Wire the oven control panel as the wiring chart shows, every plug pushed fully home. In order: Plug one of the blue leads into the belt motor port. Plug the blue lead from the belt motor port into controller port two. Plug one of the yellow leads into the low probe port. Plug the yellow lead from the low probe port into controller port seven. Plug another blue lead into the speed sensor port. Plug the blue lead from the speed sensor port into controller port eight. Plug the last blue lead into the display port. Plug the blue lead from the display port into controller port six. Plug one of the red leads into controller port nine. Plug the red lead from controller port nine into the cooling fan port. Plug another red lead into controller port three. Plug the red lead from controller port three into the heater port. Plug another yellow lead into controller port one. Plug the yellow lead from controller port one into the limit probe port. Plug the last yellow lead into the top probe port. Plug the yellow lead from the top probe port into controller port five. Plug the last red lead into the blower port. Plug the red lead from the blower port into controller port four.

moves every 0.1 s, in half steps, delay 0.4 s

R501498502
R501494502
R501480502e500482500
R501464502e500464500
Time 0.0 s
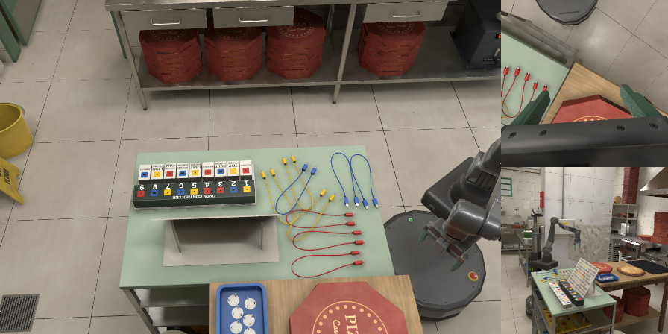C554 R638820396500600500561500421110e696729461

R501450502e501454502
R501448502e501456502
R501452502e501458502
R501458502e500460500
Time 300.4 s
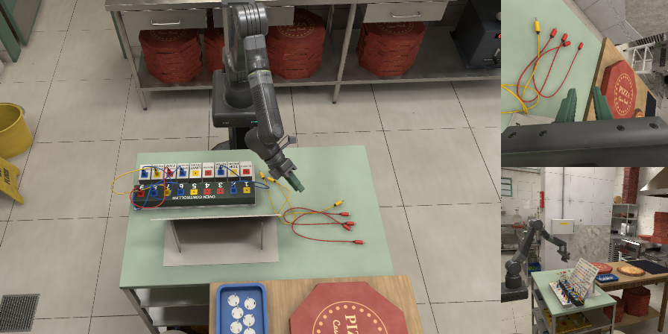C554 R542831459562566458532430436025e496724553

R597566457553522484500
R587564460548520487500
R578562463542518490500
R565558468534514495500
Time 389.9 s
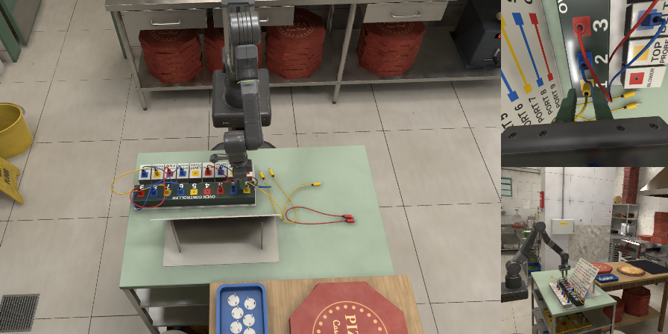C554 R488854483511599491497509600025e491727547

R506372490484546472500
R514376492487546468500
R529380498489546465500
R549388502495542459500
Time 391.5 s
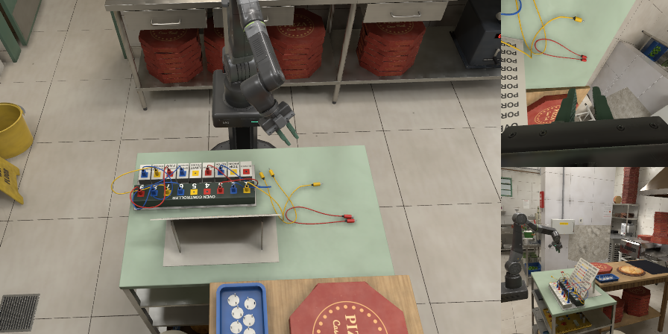C554 R534801491556579477578458546025e489711589

R534570515552536487500
R529568511553536488500
R524568510551536489500
R521568509551536492500
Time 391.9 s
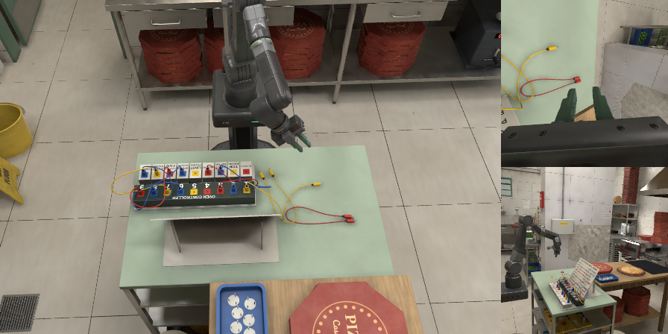C554 R545816495564576492577436507025e494715576

R521568509551536492500
R520566507551536492500
R516566507552538494500
R513564507550538495500
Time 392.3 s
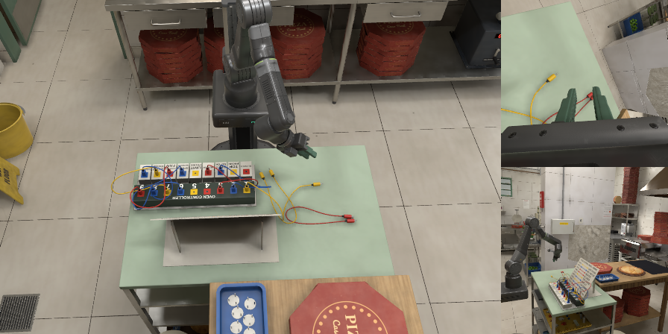C554 R552831497570571503566436461025e498720561

R512562505545536495500
R511560503544532496500
R509554504540530498500
R506548503536526498500
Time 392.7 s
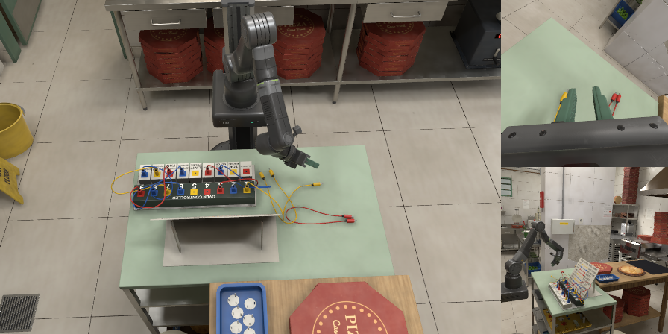C554 R556846498576565509547456423025e502729547

R502542503529522498500
R501540502524520498500
R502538503518514499500
R502532503512506500500
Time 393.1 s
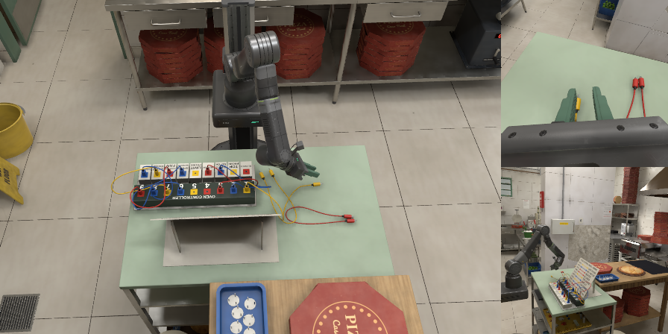C554 R559858498580560510525483405025e505738536

R501516502
hold
hold
hold
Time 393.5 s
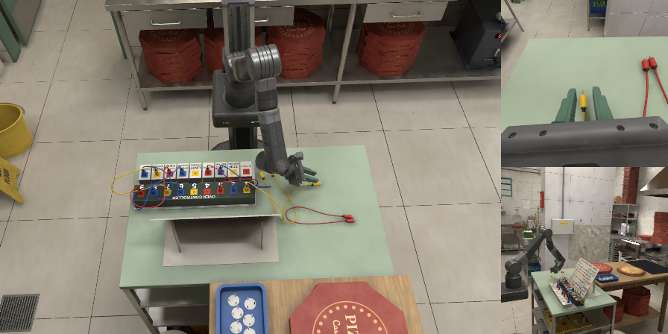C554 R559868498582557510513499401025e506747527

hold
hold
R497498502
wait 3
R505512504
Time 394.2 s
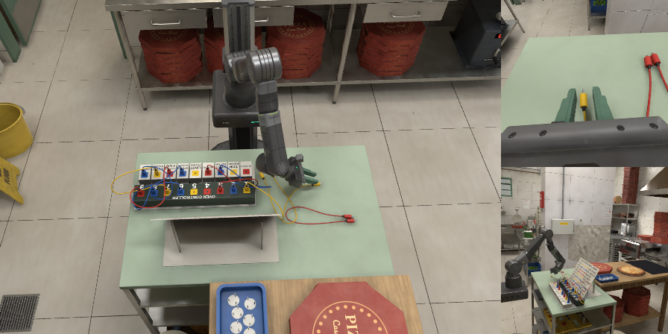C554 R559868498582557510513500401025e506747527

R509526508501502502500
R511534507
R509534508
R505532504
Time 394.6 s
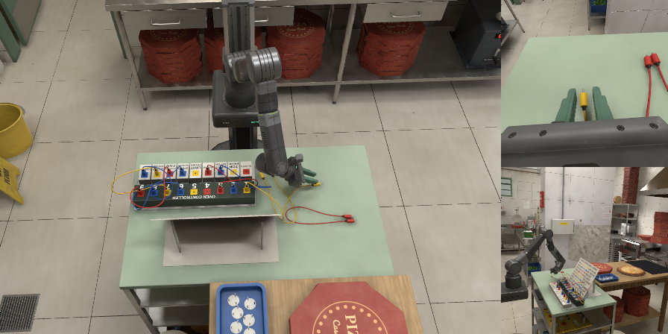C554 R559869498582557510513500401025e506747527

R500528504
R499520503
R498512501
R498506501
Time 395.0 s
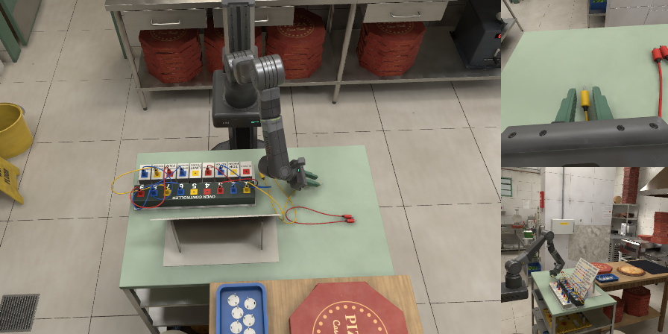C554 R562876500581558510512500401025e509752524

hold
hold
R499498503500502500476
hold
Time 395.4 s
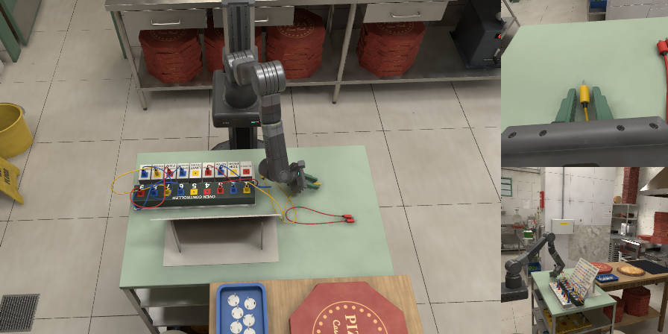C554 R562880500581558510512500401025e510756521

hold
hold
hold
hold
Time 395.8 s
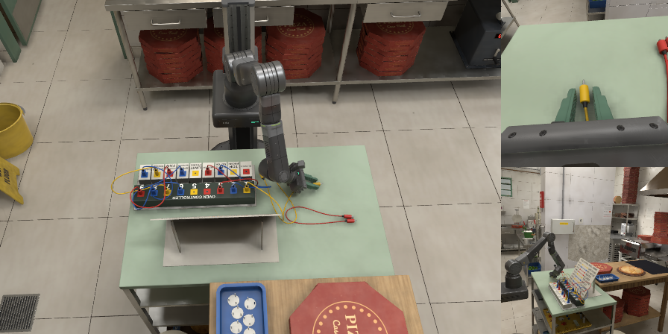C554 R562880500581558509511500401025e510756521

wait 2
R494474501491496500500
R487448501483494503500
R475428500473488509500
R466420501464482513500
R453410499453478518500
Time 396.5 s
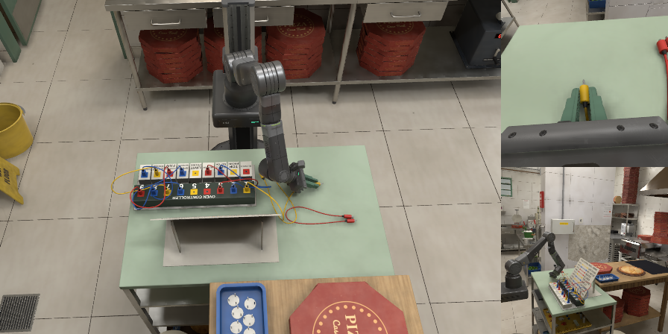C554 R562880500581558509512500401014e510756521

R442404499445476520500
R430396498440476520500
R425392497438476521500
R417394496436478525500
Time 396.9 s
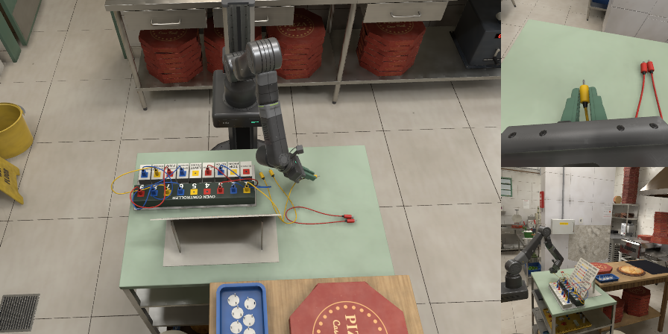C554 R554862499575567502525474407014e505737537

R412396495436478525500
R407398495437480527500
R403402495440484527500
R399408495441486529500
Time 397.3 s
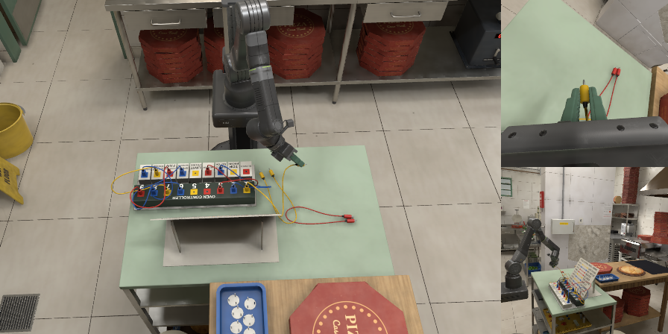C554 R541842499566574485544446428014e497722557

R392414497443488532500
R385422496446492535500
R379428497450496537500
R373440498456500541500
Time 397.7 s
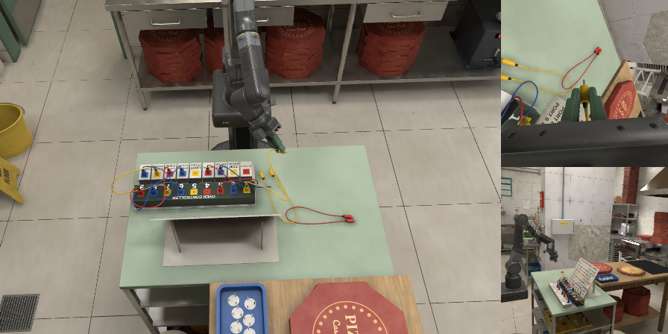C554 R520821498555573459564432465014e488712585

R368450501462502542500
R363464502467504544500
R360478504475506546500
R359500506484508546500
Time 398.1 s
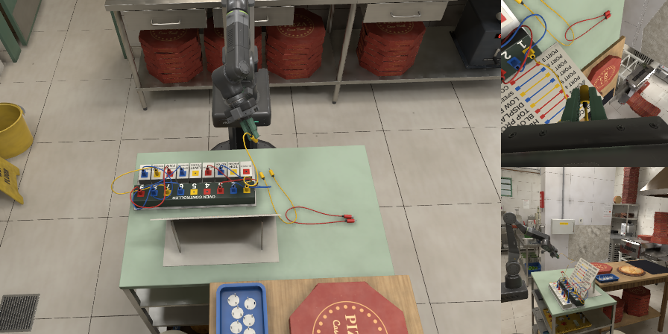C554 R496804498539565435582444494014e484710609

R364522511494506542500
R377556514503502537500
R397586517512498533500
R426614519517490527500
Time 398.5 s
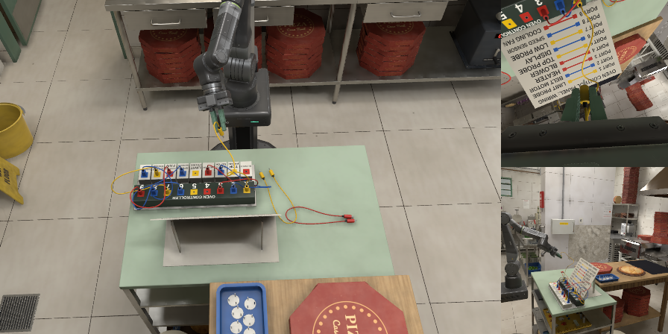C554 R467797499518559421596473501014e487711618

R453628518521482520500
R475632517522478515500
R489626518520476512500
R500614516517476506500
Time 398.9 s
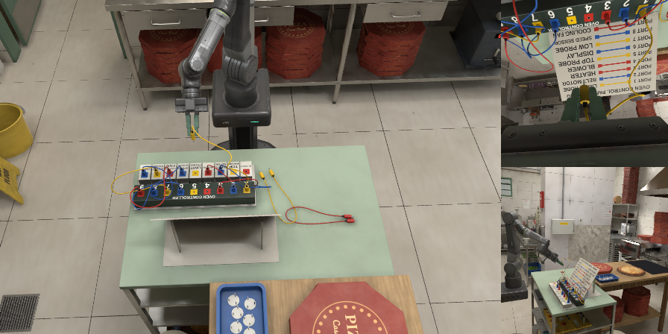C554 R443811503502564423600499502014e484710607

R502604512513480502500
R505590509512486498500
R505578509511490496500
R506566506511496496500
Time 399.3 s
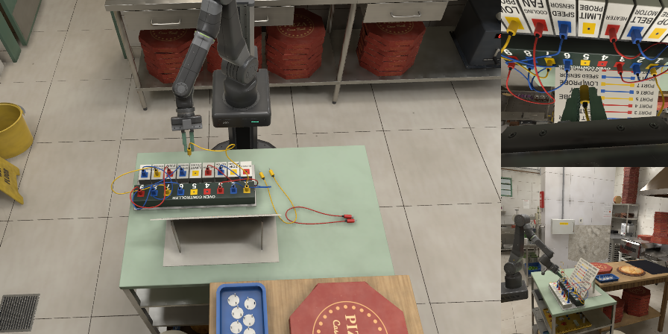C554 R438838507507575434598508519014e470713584

R505552504510500494500
R504528502
R502508503
R502500503500500500500
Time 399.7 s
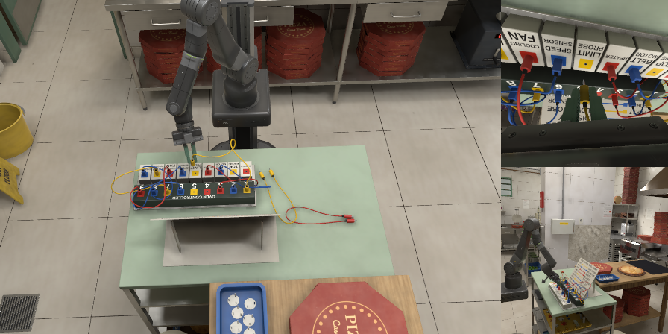C554 R438857509515580442595504530014e456721567

hold
hold
hold
R503498501
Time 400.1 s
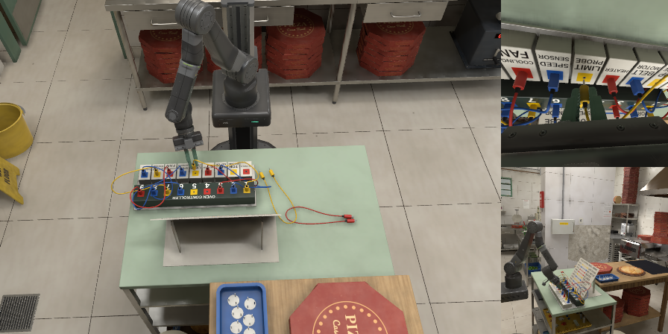C554 R439863509517582445596500529014e451725561

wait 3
R503500498
R503502494
R503504494
R502506496
R502506496
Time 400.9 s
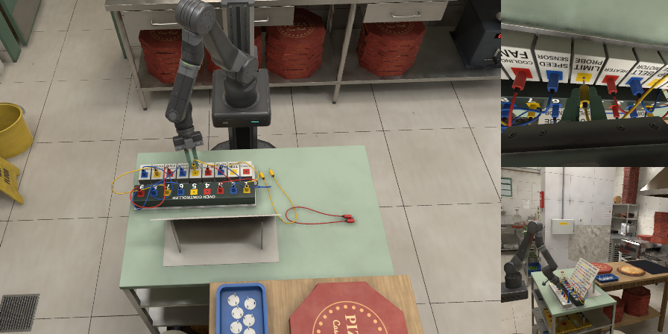C554 R439863509517582445596500530014e451725561

R502506499
R501506502
R501508502
R501510502
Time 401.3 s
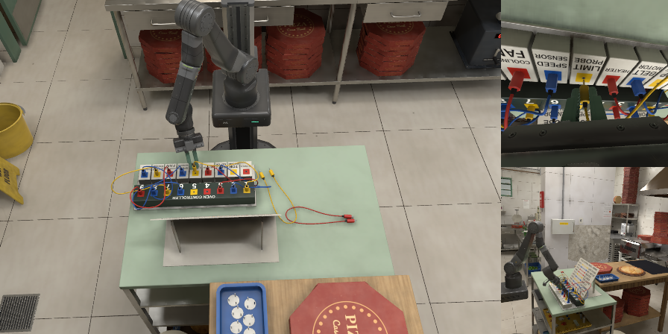C554 R439864507517582445596500530014e451726560

R501512502
R501512502
R501514502
R501514502
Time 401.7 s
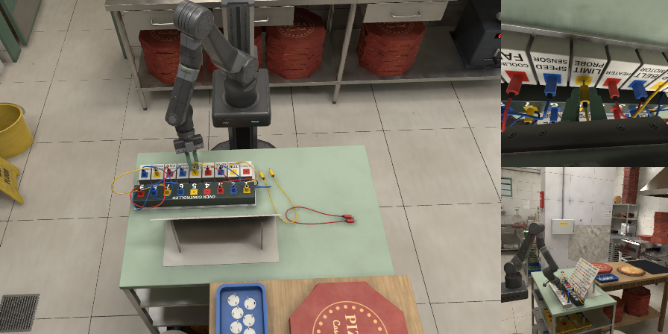C554 R439866507517582445596500530014e450727558

R501518502
R502520499
R502520499
R500500500501500502500
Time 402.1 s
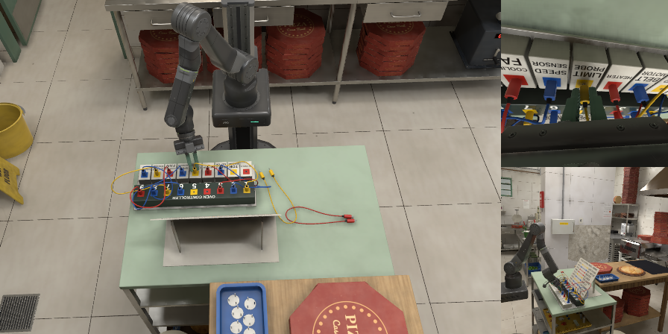C554 R439867507517581444596500530014e448728557

R500500500503500501500
hold
hold
hold
